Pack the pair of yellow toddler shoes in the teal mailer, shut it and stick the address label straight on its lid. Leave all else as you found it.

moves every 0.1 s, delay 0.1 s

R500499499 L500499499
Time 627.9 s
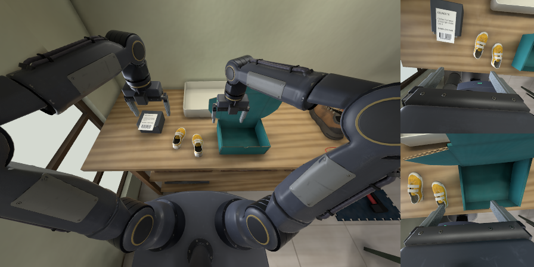C555 R532615347500600500600500502110e570537281 L456598341500600500600500502110e427535268

B498496500
B493487501
B486474501
B479462501
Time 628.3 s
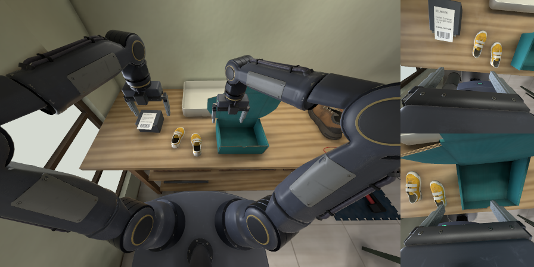C555 R532614347500600500600500502110e570537282 L456598341500600500600500502110e427535268

B475454502
B473450502
B472449502
B475453502
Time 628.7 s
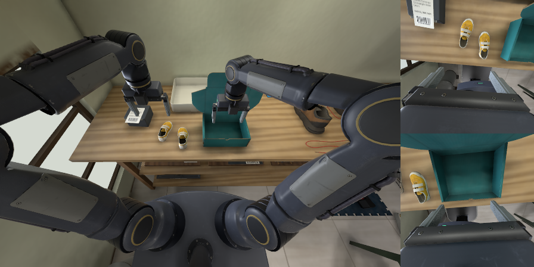C555 R531614347500600500600500502110e567537283 L456598341500600500600500502110e425535269

B478459502
B483469502
B490482501
hold
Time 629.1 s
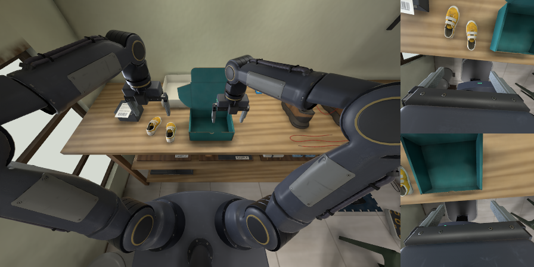C555 R531614347500600500600500502110e568537283 L456597341500600500600500502110e425535269

hold
hold
hold
hold
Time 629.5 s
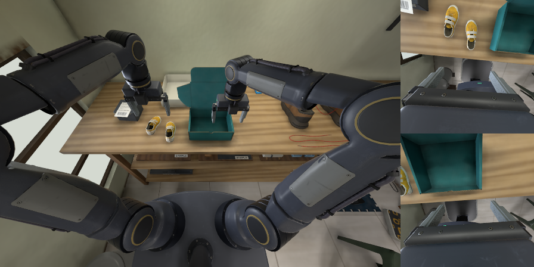C555 R531614347500600500600500502110e570537282 L456598341500600500600500502110e428535268

hold
hold
R504499503500496500496 L500510505500499500496
R508498507500491500489 L501523512500499500488
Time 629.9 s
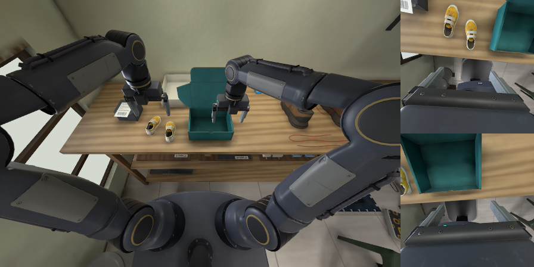C555 R532614347500600500600500502110e570537282 L456598341500600500600500502110e427535268

R513498512500486500500 L502535519500498500500
R515497515501483500482 L502542522500498500481
R517496517501482501500 L502547524500498500500
R517496517500482501492 L502546525501498500484
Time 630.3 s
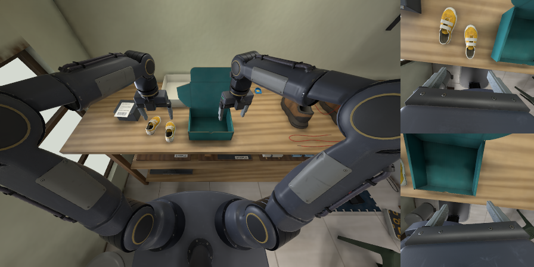C555 R537613353500600500597500524092e571538284 L457615350500600499600500504092e430537277

R518497517500481500500 L502546525501497500500
R517497516501481500492 L502543523501497500497
R517497516501481500500 L502533518
R517496516501482500493 L501522512501499500500
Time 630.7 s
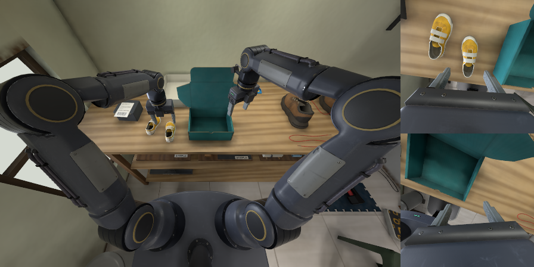C555 R545612361499600500586501551076e573540287 L457634360500600499600500508080e433542292

R517496517501481500500 L500512506
R517497517501481500493 L500503501
R517497516500481500500
R517497516500482500492 L500499499
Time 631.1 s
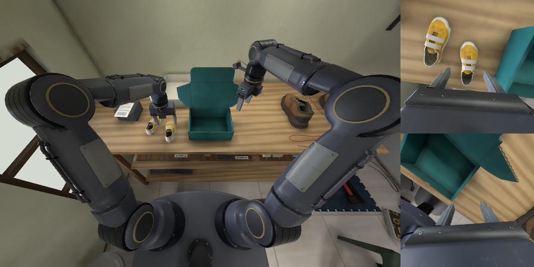C555 R552611369498600501568501573062e574542292 L458639363500600500600500509080e435545297

R517497517501481500500
R516497516501481500495
R516496516501482501500
R516496517501481501494
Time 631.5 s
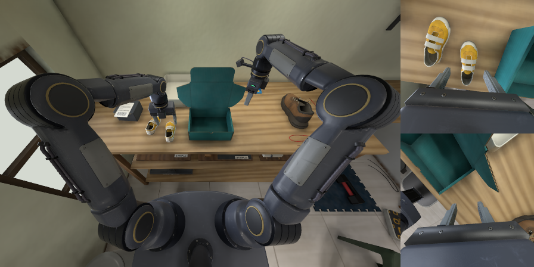C555 R560610376498600501544501590049e576546298 L458639363500600500600500509080e435545297

R515497517500481500500
R515497519500481500492
R512498521501482500500
R508499521501484500497
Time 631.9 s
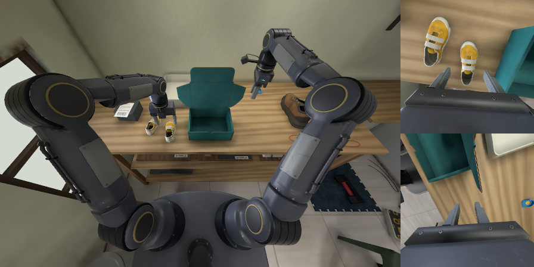C555 R566609385496600500517501599035e577552306 L458639363500600500600500509080e435545297

R501501520501487500500
R496502517501491500500
R496501509
R498500502500499500500
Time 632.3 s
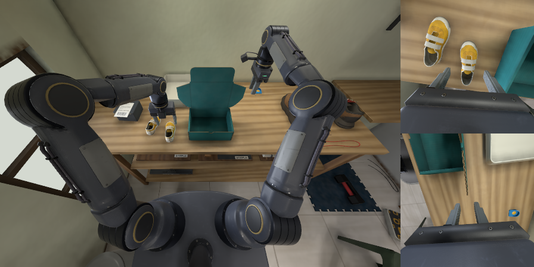C555 R567609393496600500500500600032e575559314 L458639363500600500600500509080e435544297

hold
R500499498
hold
hold
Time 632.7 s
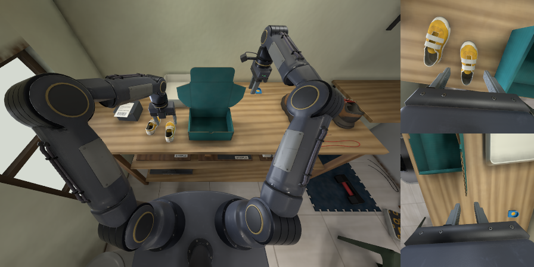C555 R567609393496600500499500600032e574560315 L458639363500600500600500509080e435544297

L500499499
R500498498
hold
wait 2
L500510499
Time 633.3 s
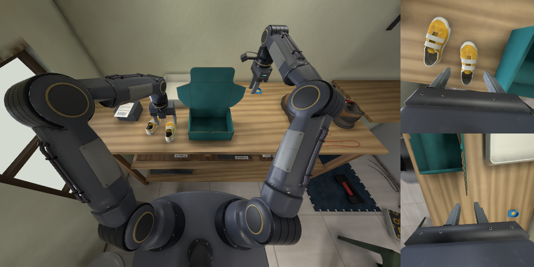C555 R567609393496600500500500600032e574560315 L458639363500600500600500509080e435544297

L500521498
L500529499
L500531500
L500527499
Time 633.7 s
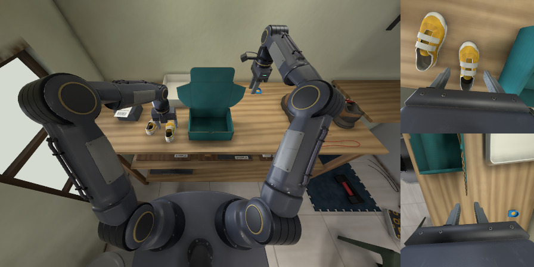C555 R567609393496600500500500600032e574560315 L458649363500600500600500509080e435547300

L500519499500501500460
L500510499500501500460
L500504499500500500460
L499501499500499500465
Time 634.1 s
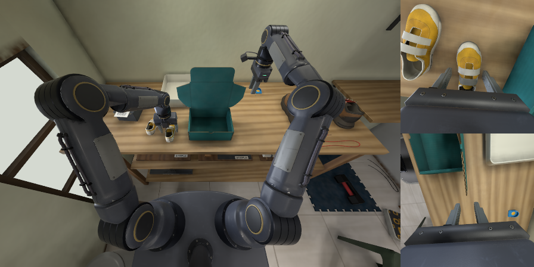C555 R567609393496600500500500600032e574560315 L458656363500600500600500508066e436550304

hold
hold
hold
hold
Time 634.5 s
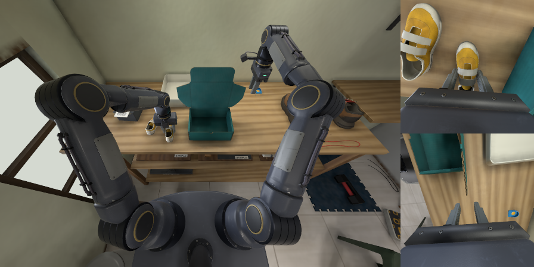C555 R567609393496600500500500600032e574560315 L458656363500600500600500509045e436550305

hold
L500487499501500500493
L502474499501501500504
L511462501
L521458503500501500500
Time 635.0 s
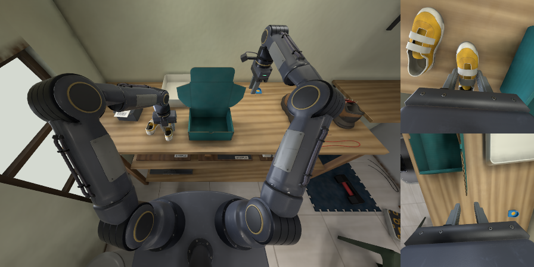C555 R567609393496600500500500600032e574560315 L458651363500600500600500508043e436548302

L534464505499502500500
L544475506499503500500
L551482506500503500500
L553487506
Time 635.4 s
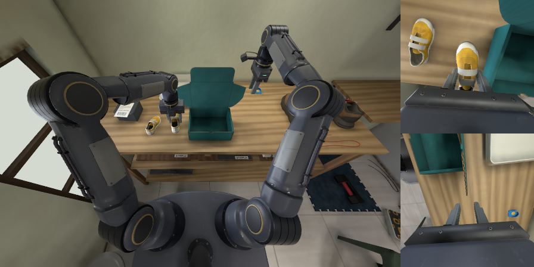C555 R567609393496600500500500600032e574560315 L472636365500600500600500505044e441546300

L552491505501502500500
L553494504
L555496504500502499500
L554498504
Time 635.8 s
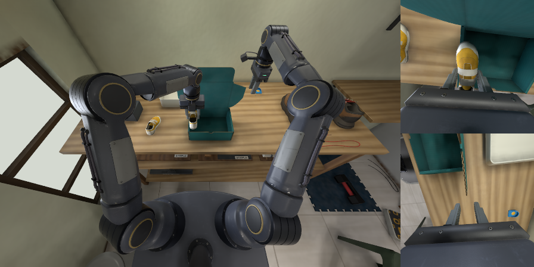C555 R567609393496600500500500600032e574560315 L495632368499600500600501503044e454549306

L553499503500501500500
L550500503
L539500502
L526500501501501499500
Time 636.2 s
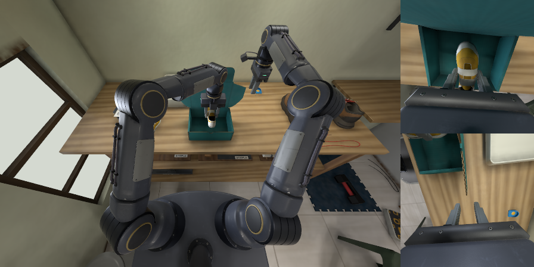C555 R567609393496600500500500600032e574560315 L518632370499600500600501501044e470556311

L512500500
hold
hold
hold
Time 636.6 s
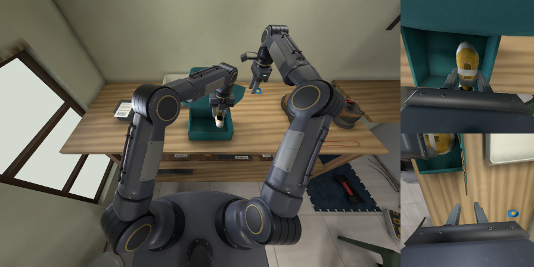C555 R567609393496600500500500600032e574560315 L526632370500600500600500500044e475559312

hold
hold
L498499499
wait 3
L499510500
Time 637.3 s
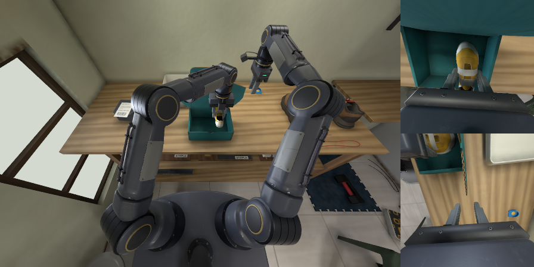C555 R567609393496600500500500600032e574560315 L526632370500600500600500500044e475559312

L499522501
L499533502
L499535503
L499532502500499500500
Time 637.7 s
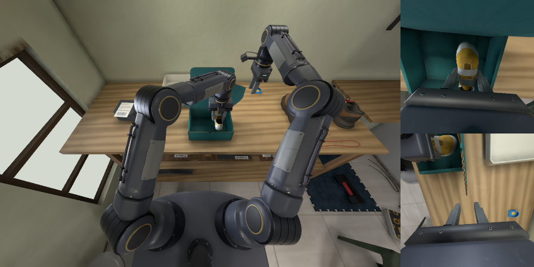C555 R567609393496600500500500600032e574560315 L526641371500600500600500500044e475562314

L499525501
L499519499
L499514499500500500520
L499508499
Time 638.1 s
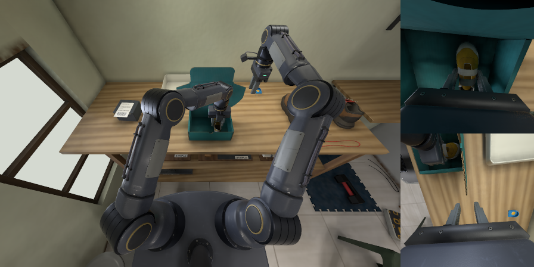C555 R567609393496600500500500600032e574560315 L526653372500600500600500501044e477566317

L499503499
hold
hold
hold
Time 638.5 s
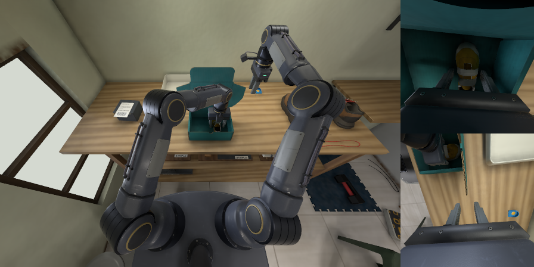C555 R567609393496600500500500600032e574560315 L526656372500600500600500501064e477567318

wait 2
L499487499
L499474498
L500461496
L497455496500501500503e491486492
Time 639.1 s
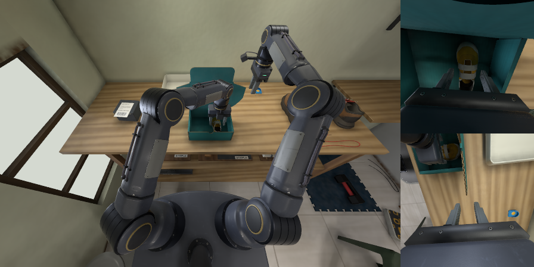C555 R567609393496600500500500600032e574560315 L526648372500600500600500501064e477565316

L482458497500502500500e481484493
L466471499500503500507
L455483501500503500500
L448492502500504500505
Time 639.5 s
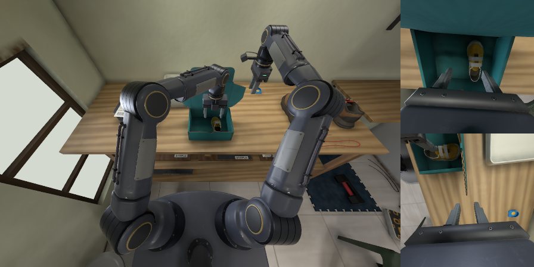C555 R567609393496600500500500600032e574560315 L516633371500600500600500497071e469557312

L445497502500504500500
L447498502500504500504
L447499502500504500500
L446500502500504500500
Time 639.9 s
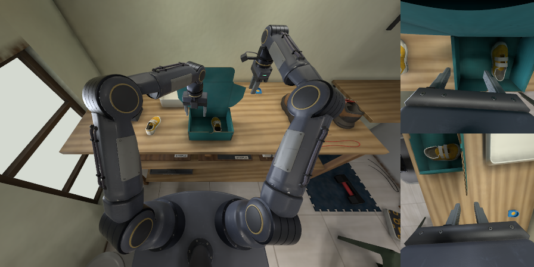C555 R567609393496600500500500600032e574560315 L493632372500600500600500491080e454551309

L448502501500503500500
L447503501500502501500
L446504502500502501500
L447505502500502500500
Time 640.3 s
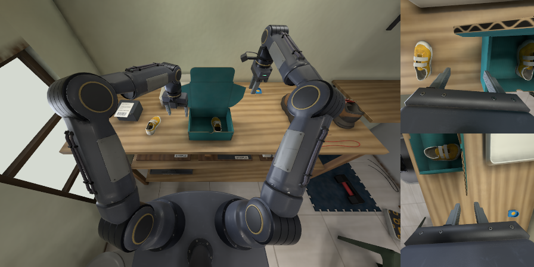C555 R567609393496600500500500600032e574560315 L469633373500600500599500487080e442549305

L448505501500502500500
L449506501
L449507501500501500500
L453506501500501500500
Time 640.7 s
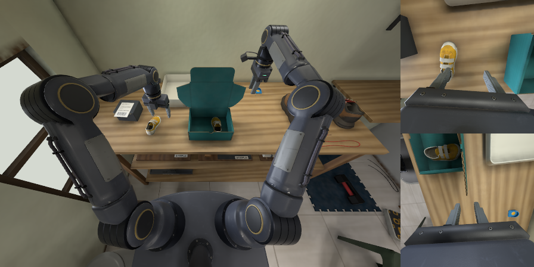C555 R567609393496600500500500600032e574560315 L446636374500600500599500484080e432549302

L463505500500501500500
L473503500
L487501500
L496500499500500501500
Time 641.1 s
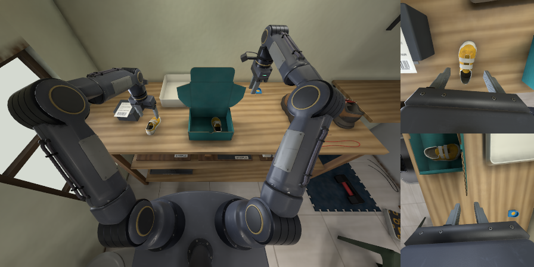C555 R567609393496600500500500600032e574560315 L432638375501600500599499483080e426551301

hold
L501499499
hold
hold
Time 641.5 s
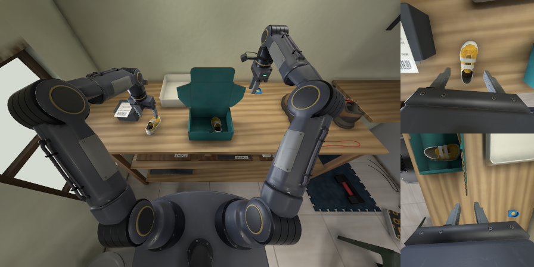C555 R567609393496600500500500600032e574560315 L432638374500600500599500483080e425551301

L501499499
hold
L501499499
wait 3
L501510499
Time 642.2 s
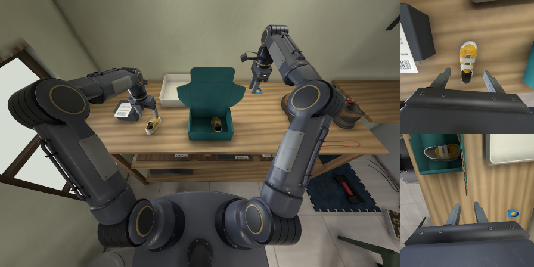C555 R567609393496600500500500600032e574560315 L432638374500600500599500483080e426551301

L501522498
L501530498500501500500
L501532498
L501527499
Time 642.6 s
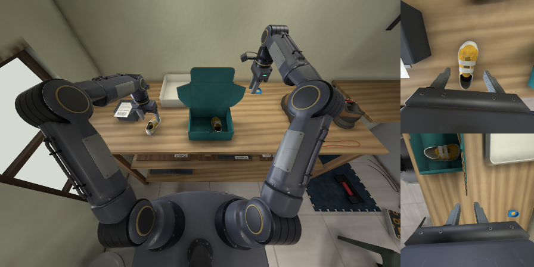C555 R567609393496600500500500600032e574560315 L432646374500600500598500482080e425553304

L500520499500500500460
L500511499500500500460
L500504499501500500460
L500501499501500500462
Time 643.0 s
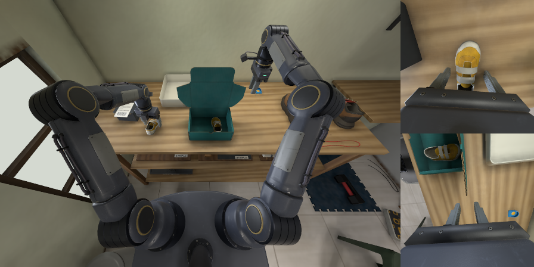C555 R567609393496600500500500600032e574560315 L433656374500600500598500482076e425556307

hold
hold
hold
hold
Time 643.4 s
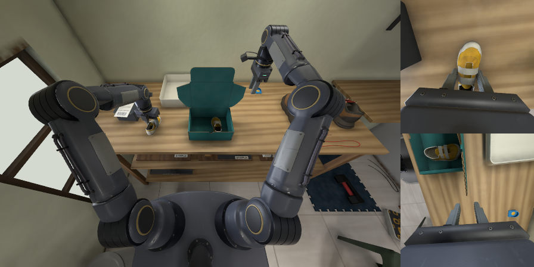C555 R567609393496600500500500600032e574560315 L432656374500600500598500482045e425556307

hold
L501488499500500500493
L502477499500500500504
L508466499500499500500
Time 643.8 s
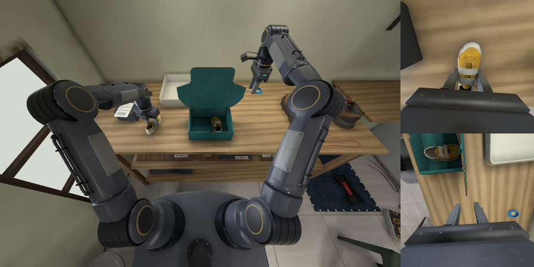C555 R567609393496600500500500600032e574560315 L433653374500600500598500482043e425555307

L517463498500498500500
L531470497500496500500
L542480496500495500500
L547488496500495500500
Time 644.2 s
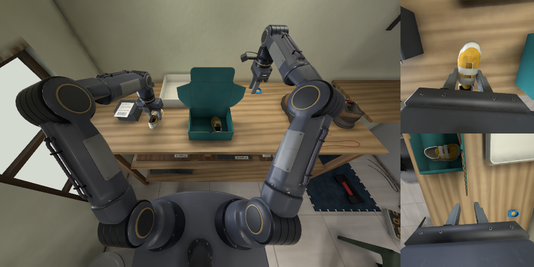C555 R567609393496600500500500600032e574560315 L443640374500600500599500487043e429550302

L549491496500495500500
L549493496500495499500
L548493497500496499500
L549494497500497500500
